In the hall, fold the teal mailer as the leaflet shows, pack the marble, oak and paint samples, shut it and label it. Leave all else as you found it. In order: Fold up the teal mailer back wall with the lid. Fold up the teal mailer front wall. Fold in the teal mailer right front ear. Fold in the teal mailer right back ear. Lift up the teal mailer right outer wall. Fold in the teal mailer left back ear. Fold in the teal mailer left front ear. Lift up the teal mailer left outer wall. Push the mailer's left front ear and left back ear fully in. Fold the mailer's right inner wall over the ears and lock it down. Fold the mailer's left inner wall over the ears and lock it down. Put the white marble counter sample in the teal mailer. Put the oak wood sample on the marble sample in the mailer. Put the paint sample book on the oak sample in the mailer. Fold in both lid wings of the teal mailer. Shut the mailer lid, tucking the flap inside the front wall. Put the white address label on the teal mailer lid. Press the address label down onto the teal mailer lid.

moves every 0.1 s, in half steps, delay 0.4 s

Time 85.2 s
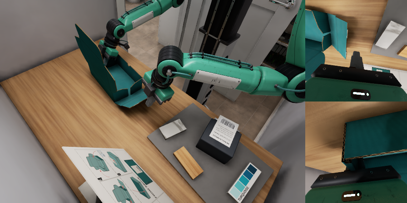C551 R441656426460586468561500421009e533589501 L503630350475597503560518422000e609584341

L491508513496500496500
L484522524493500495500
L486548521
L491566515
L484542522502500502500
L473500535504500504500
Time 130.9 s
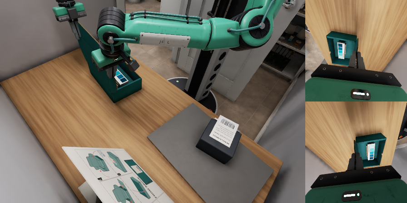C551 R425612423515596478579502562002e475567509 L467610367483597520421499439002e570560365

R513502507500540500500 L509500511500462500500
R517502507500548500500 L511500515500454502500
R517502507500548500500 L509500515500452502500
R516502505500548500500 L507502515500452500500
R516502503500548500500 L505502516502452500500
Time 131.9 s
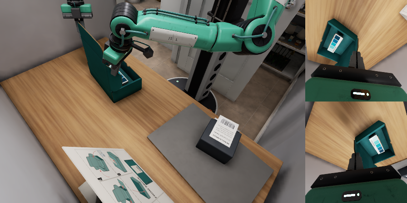C551 R429612425502596473599502514002e483575512 L470610371474596509462498407002e577566369

R520504498494548503500 L504502522499454506500
R520504498492546503500 L504504522499454506500
R522504500492546503500e555520487 L504504524499454508500
R522506500490546505500 L504506524499454510500
R522508500487544507500 L506506524497456514500
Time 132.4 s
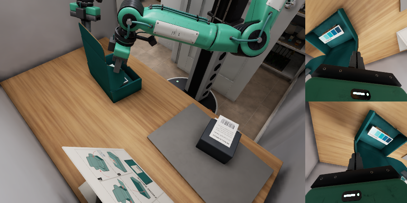C551 R434612425489595473596503471002e493581513 L471611375470595496505497400002e580572375

R524510502483542510500 L508510525495458516500
R527512506481538512500 L512512527494462521500e524526538
R529516509479532516500 L515516529490468525500
R529518511476526518500 L518518526488476527500
R529524513474516522500 L522524524485486530500
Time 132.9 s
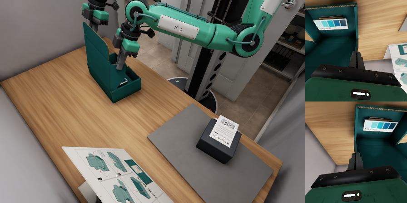C551 R439613425472592471576503435002e508587511 L472612380465591479545497411002e583579385

R528526518476508526500 L524526524481494530500
R528530520476504528500 L524530522479496530500
R524530518476500528500 L522530520481498530500
R524532516480500526500 L522532520480500526500
R522534516482500522500 L522534518484502522500
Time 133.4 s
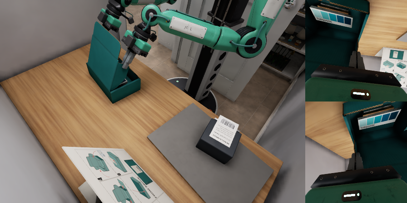C551 R446619428447575460558498419002e532594522 L477617386448574458564502424002e598588397

R519536514485500515500 L520538516487502517500
R519538512491498511500 L517540514491502513500e523504514
R517540511493498507500 L515540515495502509500e515502511
R515538509494498505500 L513540513499502506500e511502511
R510526505 L509526509
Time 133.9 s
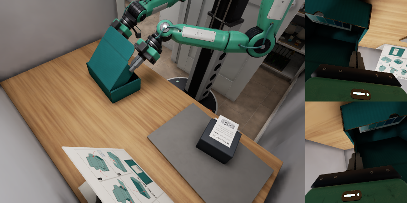C551 R451626432432553449558496419002e545594532 L482625390434554447564504423002e610591403

L505512506502500498500
hold
hold
R504504502502500496516 L502504504502500498516
hold
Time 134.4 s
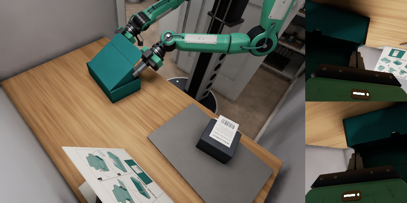C551 R454634434430545445559496420002e553593532 L484632392430545445563505423002e614591407

hold
hold
R509490509 L511490509502500498500
R522478526 L530474519
R520470544500500500495 L546456524500500500507
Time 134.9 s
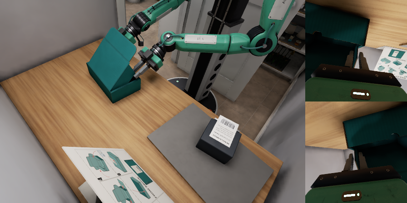C551 R454635434430547446559495420018e553593533 L485633392430546445563505423018e614592407

R503466558 L554438517498500500500
R479470554503498492494 L547432512493504495508e542490474
R458476542510496479500 L537434509487512487500
R445484519517492464500 L521446512476522478506
R449494495524490452500 L508464521467530469500
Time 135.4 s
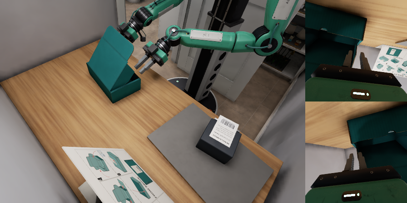C551 R457629442430547446559495420013e555592542 L493625396430547446563504423025e623591407

R456500480527486443500 L501476530463534463506
R457500474529486439500 L499478534460536461500
R459500472529486439491 L499480536460538461507e462488459
R463502467531488441500 L501480534458538462500e458488460
R470512461533490447500 L499480532458536462506e453490466
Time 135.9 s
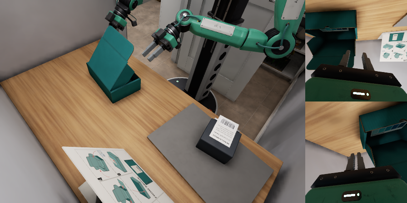C551 R444627445456576452562487423009e521591549 L498613401430551449543473414045e624588397

R477520450536492455500 L497480534460538461500e447490473
R483526447535494461500 L491478533463536463500e442490477
R485526449533496467500 L482480528465532465500
R490524457530496471500 L474480526467532467500
R496512474518498482500 L460480526465534465500
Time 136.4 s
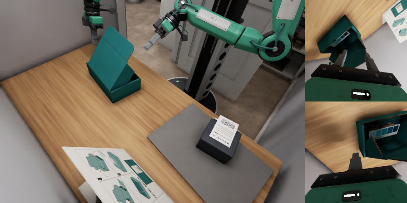C551 R435630435503597476561479424000e491581522 L497607410433557453497434425058e613585388

L452478524465534465503
L468484519476522478500
R503498506500500502500
L502498502
hold
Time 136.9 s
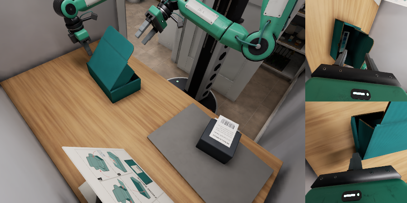C551 R433635426525597497559482421000e480568498 L488602417438563453454422457061e594582384

hold
hold
hold
hold
hold
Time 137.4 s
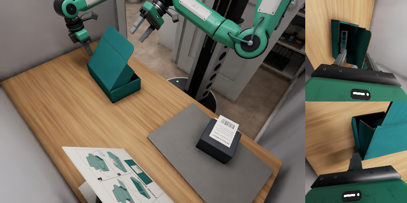C551 R433635426524597497559483421000e480568498 L487602418438563452450422462061e591581384

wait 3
R502496502 L504500500
hold
hold
L502498500
hold
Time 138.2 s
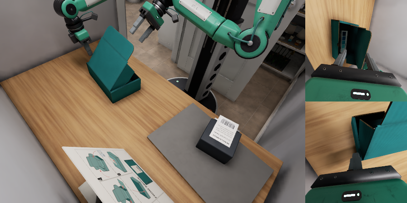C551 R433635426524597497559483421000e480568498 L487602418438563452450422461061e591581384

R504506498 L487492489504500496495
R509518489 L461482471511500487500
R511526485 L446480461513500483487
R507528489 L450492462511500485500e453478486
R504526496 L461508469507500489488
R504522500 L470522477
